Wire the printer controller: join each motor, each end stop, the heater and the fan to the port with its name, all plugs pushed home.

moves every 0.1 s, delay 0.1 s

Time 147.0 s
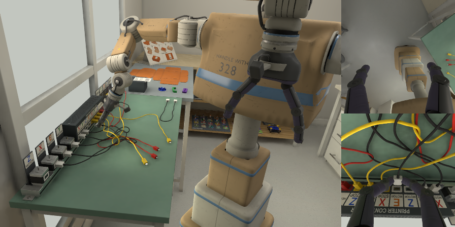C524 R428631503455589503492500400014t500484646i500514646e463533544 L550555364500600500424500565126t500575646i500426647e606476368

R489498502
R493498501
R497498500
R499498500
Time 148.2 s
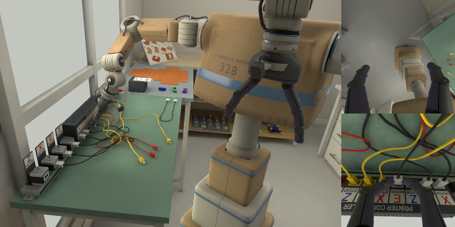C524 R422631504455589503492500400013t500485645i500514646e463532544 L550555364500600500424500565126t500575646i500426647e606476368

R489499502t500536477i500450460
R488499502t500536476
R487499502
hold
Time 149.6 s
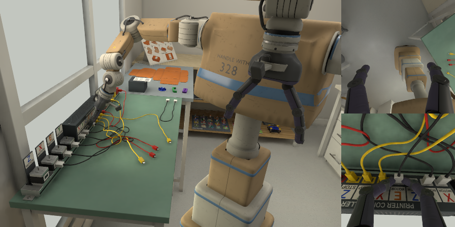C524 R420631504456590503493500400013t500486644i500515646e463532544 L550555364500600500424500565126t500575646i500426647e605476368

R502498500t500499500i500501500
Rt500497500i500502500
Ri500502499
hold
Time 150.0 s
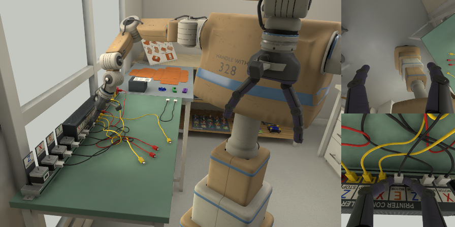C524 R420631504456590503493500400019t500482645i500518646e463532544 L550555364500600500424500565126t500575646i500426647e606476368

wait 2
R502498500t500501499
R504499500
R507500499
R512502498500501500500
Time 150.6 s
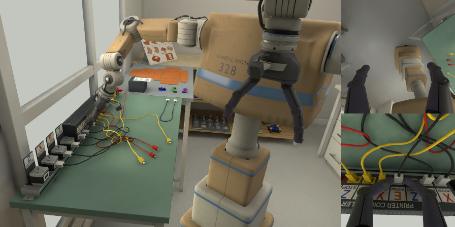C524 R421631504456590503493500400019t500483644i500519646e463532544 L550555364500600500424500565126t500575646i500426647e606476368

R514503498
R512502499
R509501499t500499501i500502501
R505500500500501500500t500497502
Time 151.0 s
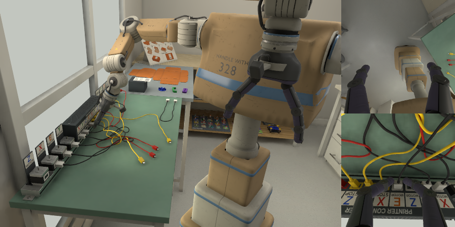C524 R426632504456590504492500400019t500483644i500519646e463533544 L550555364500600500424500565126t500575646i500426647e606476368

R503499500t500497502
Rt500497501
Rt500504501i500495500
hold
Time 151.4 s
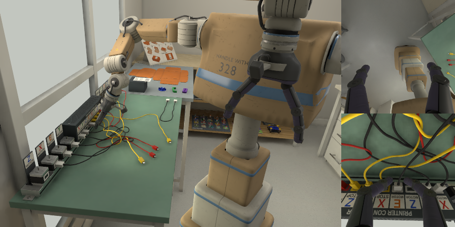C524 R426633504456590504491500400023t500480646i500519647e462533543 L550555364500600500424500565126t500575646i500426647e606476368

Rt500505500i500495500
Rt500506500i500495500
Rt500506500i500495500
Rt500506500i500495500
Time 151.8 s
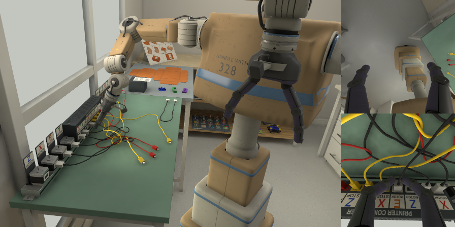C524 R426633504456590504491500400008t500488646i500513647e462533543 L550555364500600500424500565126t500575646i500426647e606476368

Rt500506500i500494500
Rt500505500i500494500
Rt500506500i500494500
R498498501t500502499i500493499
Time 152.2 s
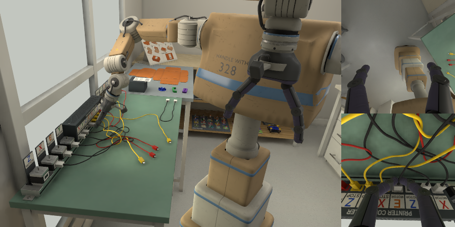C524 R427633504456590504491500400000t500493647i500509648e462533543 L550555364500600500424500565126t500575646i500426647e606476368

R495497501t500505498i500493497
R491497502t500509496i500487494
R488497502t500513495i500483492
R487497502t500513494i500480491
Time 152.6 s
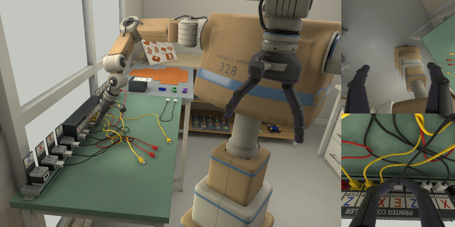C524 R425633504457590504492500400000t500495647i500509648e462533543 L550555364500600500424500565126t500575646i500426647e606476368

R484496502t500513494i500480490
hold
R486496501
R493497499
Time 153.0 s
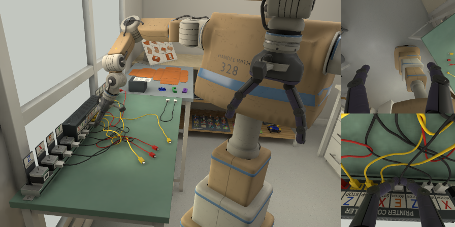C524 R425633504458591504492501400000t500495646i500509648e462533543 L551555364500600500424500565126t500575646i500426647e605476368

R500497498
R501497498t500507496i500486494
Rt500496498i500499497
R500496499500500501500t500489499i500508499
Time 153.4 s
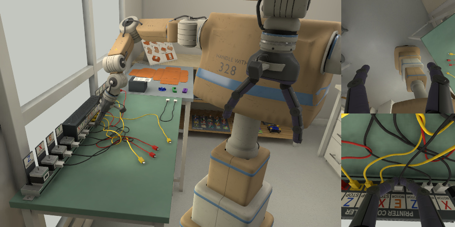C524 R425633504457590504491500400000t500493646i500508647e462533543 L549555364501600500424500565126t500575646i500426647e605476368

Rt500489500i500509500
Rt500490501i500510501
Rt500495500i500506500
Rt500499500i500501500
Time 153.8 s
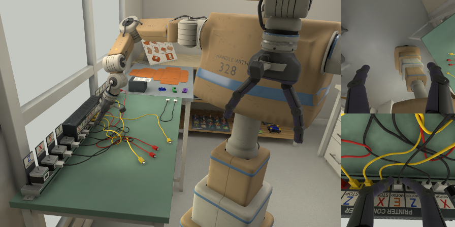C524 R425632504456590504491500400021t500481646i500518647e462533543 L550555364500600500424500565126t500575646i500426647e606476368

Rt500501500
hold
Rt500501500
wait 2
R503494500
R505489499
R512481498
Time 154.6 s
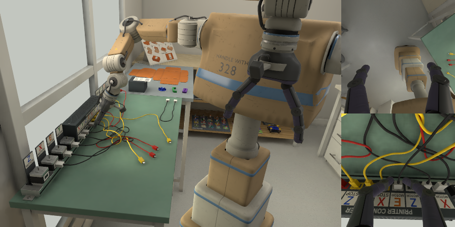C524 R425631504456590504491500400018t500482646i500517647e463532544 L550555364500600500424500565126t500575646i500426647e606476368

R519475497t500496500i500504500
R520477498
R516484499
R510491499
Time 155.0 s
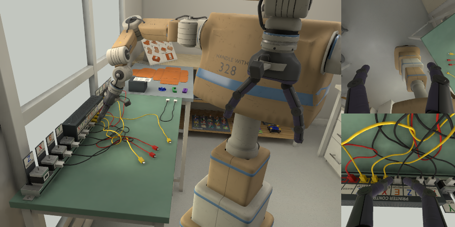C524 R432623503456590504491500400025t500479646i500520647e465531547 L550555364500600500424500565126t500575646i500426647e606476368

hold
hold
hold
hold
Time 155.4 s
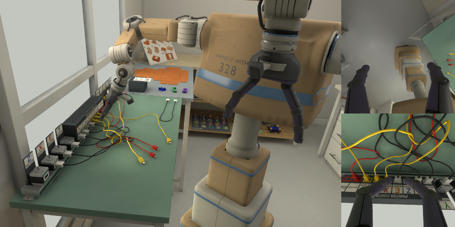C524 R434622503456590504491500400026t500478646i500521647e465531547 L550555364500600500424500565126t500575646i500426647e606476368

hold
R502498500
hold
R502499500
hold
R502498500
hold
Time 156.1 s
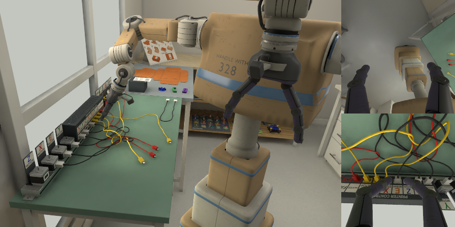C524 R434622503456590504491500400026t500478646i500521647e465531547 L550555364500600500424500565126t500575646i500426647e606476368

B500500497
B499498486
B497496472
B495495457
B494493445
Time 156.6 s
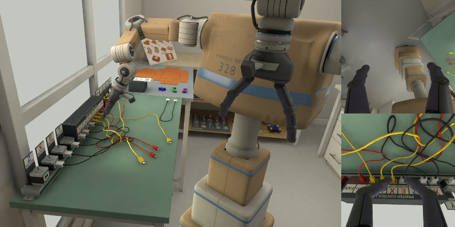C524 R436622512456590507485500401026t500478646i500521647e472531558 L544555367500600500428500569126t500575646i500426647e598475368

B493492436
B492491429
B492491426
B492491427
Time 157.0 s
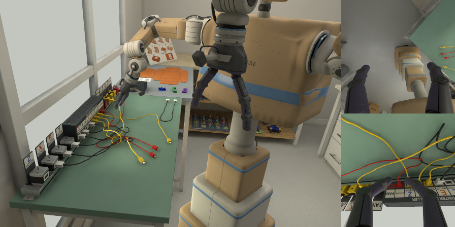C524 R448622544458590515467500406026t500478646i500521647e493531583 L526555381500600500443500582126t500575646i500426647e578476371

B493492434
B494493441
B495494453
B496495464
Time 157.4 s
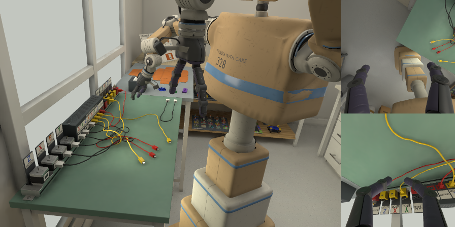C524 R466622572462590522449500414026t500478646i500521647e515531600 L511555397500600500459500591126t500575646i500426647e562476377

B498498480
hold
hold
hold
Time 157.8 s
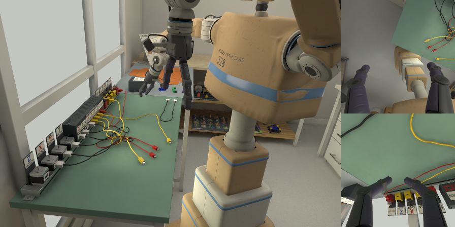C524 R472622579463590524445500416026t500478646i500521647e520531603 L507555402500600500464500593126t500575646i500426647e558476378

hold
hold
hold
hold
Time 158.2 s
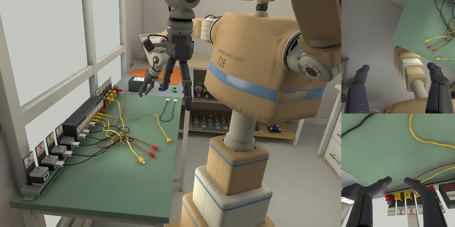C524 R471622579463590524445500416026t500478646i500521647e520531603 L508555402500600500464500593126t500575646i500426647e558476378

hold
R502498494499495498500
R503498487497489496500
R504498477496481493500
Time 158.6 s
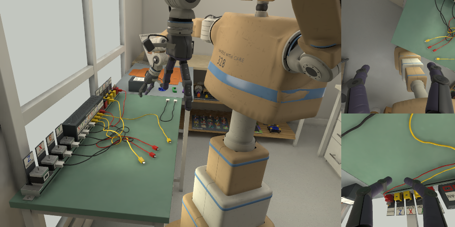C524 R472622577464591522449501414026t500478646i500521647e521531603 L508555401500600500464500593126t500575646i500426647e559476378

R506498468495473489500
R506497463496468487500
R506497460497466486500
R506498459499465486500
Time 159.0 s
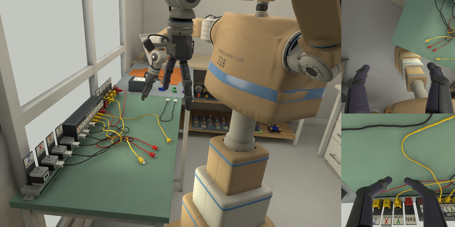C524 R475622563475597504488501401026t500478646i500521647e515531601 L508555402500600500464500593126t500575646i500426647e558476378

R506499459500465487500
R507499458501465489500
R507499456503465491500e456495466
R508499457503465493500
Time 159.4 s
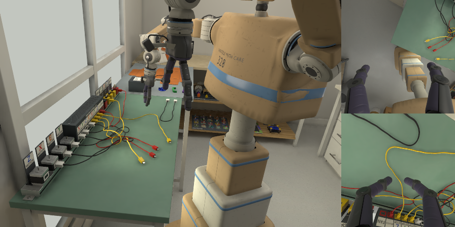C524 R478622545492600497539500408026t500478646i500521647e499530589 L507555402500600500464500593126t500575646i500426647e559475378

R508499455503463495500
R508500456502463498500
R508501455500463500500
R509501455498463501500e478501463
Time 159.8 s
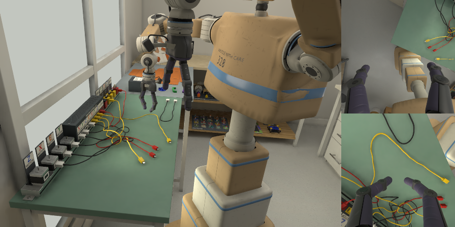C524 R482622526499600500582501442026t500478646i500521647e486530572 L507555401500600500464500593126t500575646i500426647e559475378

R509501456496463501500e483501468
R508501457494463501500e488503474
R507501458491465501500e492503479
R507502458489465500500e495507486
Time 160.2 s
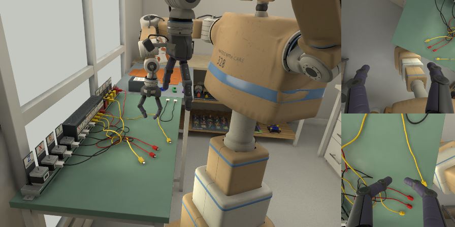C524 R485623507500600492600500494026t500478646i500521647e481530559 L508555401500600500464500593126t500575646i500426647e558475378

R508503459488465499500e496509488
R506504460487465497500e496508486
R506506461486465495500
R505507464486468493500
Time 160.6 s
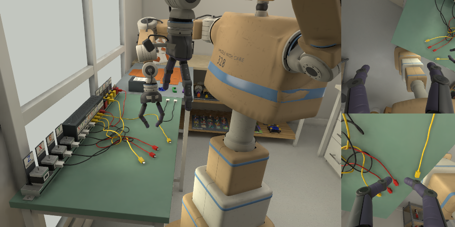C524 R489626490512597478589499545026t500478646i500521647e479534552 L508555401500600500464500593126t500575646i500426647e559475378

R504510468488471493500
R503509476491477494500
R503507485494485496500
R502503494497492498500
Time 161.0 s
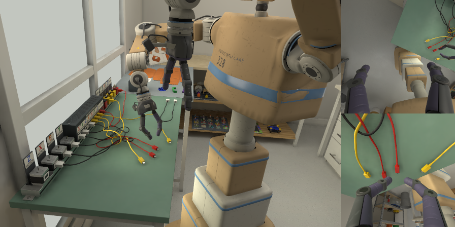C524 R491630477532591472566500575026t500478646i500521647e478539543 L507555401500600500464500593126t500575646i500426647e559475378

hold
hold
R501499500
hold
